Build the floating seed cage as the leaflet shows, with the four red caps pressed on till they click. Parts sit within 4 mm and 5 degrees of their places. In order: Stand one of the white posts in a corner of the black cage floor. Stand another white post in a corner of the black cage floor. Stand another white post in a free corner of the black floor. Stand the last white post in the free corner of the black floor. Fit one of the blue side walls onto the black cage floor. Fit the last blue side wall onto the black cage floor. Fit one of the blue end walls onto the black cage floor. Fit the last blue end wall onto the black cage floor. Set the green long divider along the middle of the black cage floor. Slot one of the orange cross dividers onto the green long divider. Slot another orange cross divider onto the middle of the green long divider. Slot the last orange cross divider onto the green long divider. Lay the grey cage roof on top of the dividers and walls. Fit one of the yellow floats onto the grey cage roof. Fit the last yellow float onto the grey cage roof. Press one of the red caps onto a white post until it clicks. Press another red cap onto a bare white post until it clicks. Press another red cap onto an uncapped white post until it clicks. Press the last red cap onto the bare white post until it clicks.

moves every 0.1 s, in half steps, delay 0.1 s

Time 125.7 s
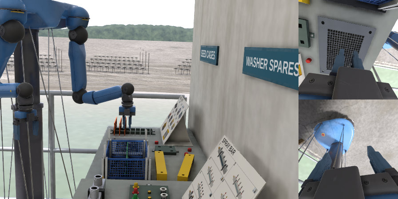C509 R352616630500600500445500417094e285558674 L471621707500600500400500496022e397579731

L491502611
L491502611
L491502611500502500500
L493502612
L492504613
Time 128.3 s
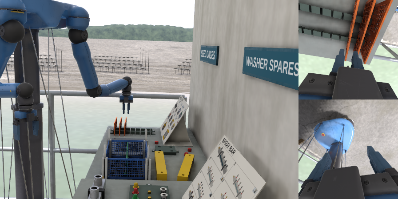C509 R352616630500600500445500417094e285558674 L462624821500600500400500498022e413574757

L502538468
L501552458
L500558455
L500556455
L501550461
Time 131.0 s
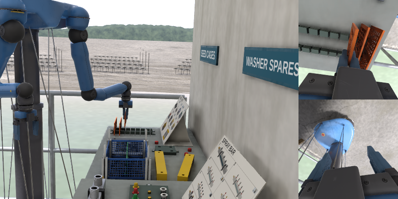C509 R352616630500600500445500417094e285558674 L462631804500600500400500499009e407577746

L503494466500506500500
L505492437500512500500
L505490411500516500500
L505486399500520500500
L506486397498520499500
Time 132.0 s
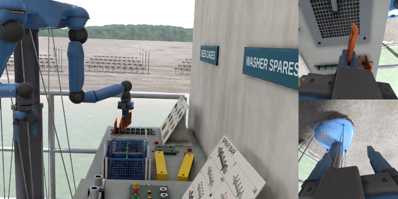C509 R352616630500600500445500417094e285558674 L465624759500600501404500528009e392579731

L509484397498518499500
L507484396497518501500
L507484396497520501500
L509484397498520499500
L510484395500520500500
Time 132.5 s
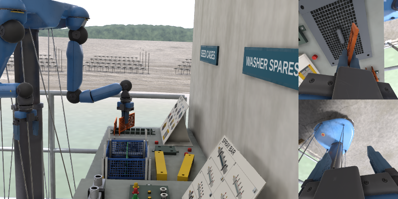C509 R352616630500600500445500417094e285558674 L466620731500600501411500545009e388579731

L509486394499520502500
L507486396497520501500
L507486396498520499500
L507486393500522500500
L504486393499522502500
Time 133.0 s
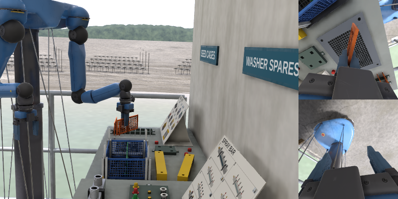C509 R352616630500600500445500417094e285558674 L468616702501600501421500562009e395579731

L504486393497522501500
L504488393497526501500
L501490394500528500500
L500492393500528500500
L498494392497530501500
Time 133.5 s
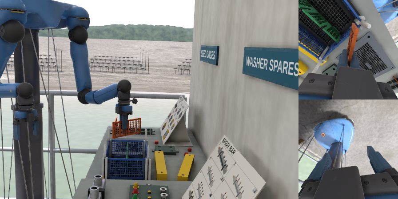C509 R352616630500600500445500417094e285558674 L468613673500600501438499579009e407578722

L500496393497532501500
L501498394498534499500
L503502395500534500500
L506504394500534500500
L510506395498536499500
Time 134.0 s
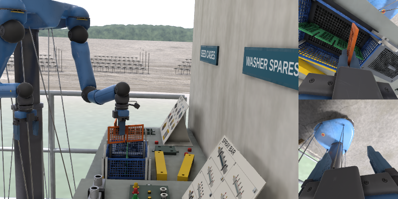C509 R352616630500600500445500417094e285558674 L468613643500600501466499594009e417572705

L512506399498534499500
L511506412498530499500
L511506431498524499500
L509504456497516501500
L506500480
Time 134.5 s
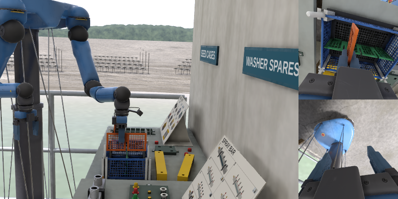C509 R352616630500600500445500417094e285558674 L470615619500600501493499600009e425561687

L502498494500502500500
hold
hold
hold
L501500498
L503504499
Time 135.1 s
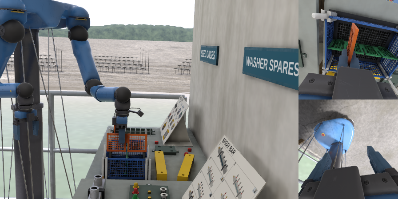C509 R352616630500600500445500417094e285558674 L470615618500600500495500600009e426559684

L502508501
L500510500
L500512500
L500510500
L500510500
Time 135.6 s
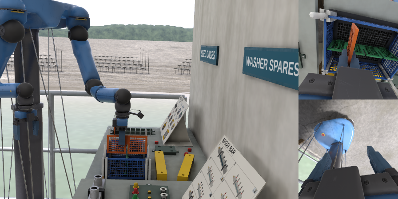C509 R352616630500600500445500417094e285558674 L471618618500600501495499600009e426559684

L500510500
L500510500
L500506500
hold
hold
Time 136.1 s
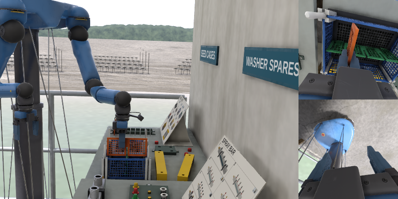C509 R352616630500600500445500417094e285558674 L471620618500600500495500600009e426559684

L500514500
L500532500
L500554500
L500570500
L500570500
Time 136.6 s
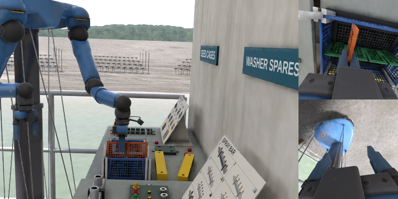C509 R352616630500600500445500417094e285558674 L471628618500600501495499600009e427558683

L500560500
L500540500
L499520502
L500506500
hold
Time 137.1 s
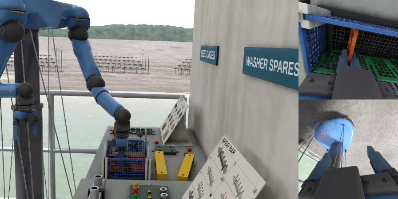C509 R352616630500600500445500417094e285558674 L471642618500600500495500600009e429554680

hold
L500500500500500500514
hold
hold
hold
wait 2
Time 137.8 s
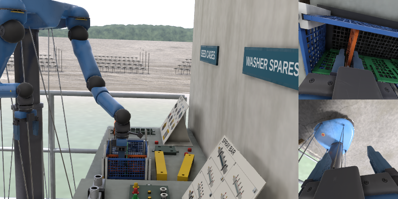C509 R352616630500600500445500417094e285558674 L471642618500600500495500600023e429554679

hold
hold
hold
L500484500
L500468500
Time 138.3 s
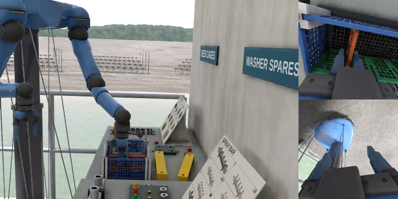C509 R352616630500600500445500417094e285558674 L471641618500600500495500600023e429554679

L500454500
L500446504
L498444518500496500500
L497446534500492500500
L495456563500486500500
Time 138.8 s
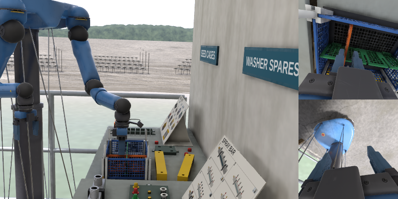C509 R352616630500600500445500417094e285558674 L470628620500600500493500600023e426560685

L494468591500480500500
L491478606502478501500
L492486609502476501500
L490492608502476501500
L490496608502476501500
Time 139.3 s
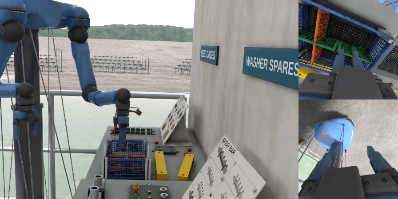C509 R352616630500600500445500417094e285558674 L469620646500600500474500597023e418572704

L493498607500476500500
L493500607500476500500
L492502609502476501500
L492502609502476501500
L490502608502476501500
